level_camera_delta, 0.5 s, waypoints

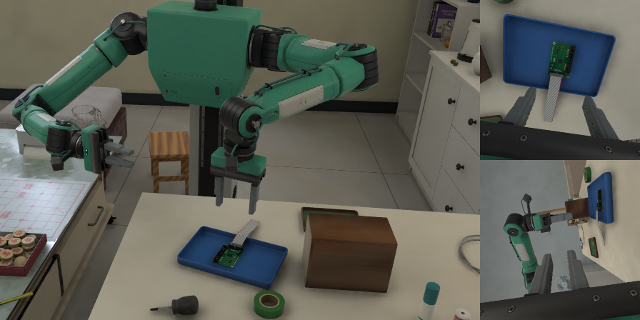R -242 559 1123, 90 -1 -43, 0 100 -1, 22. L 23 592 985, -1 100 0, -94 -1 35, 68. Camera 717, 2 44 90, 100 -5 0

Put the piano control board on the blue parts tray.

done
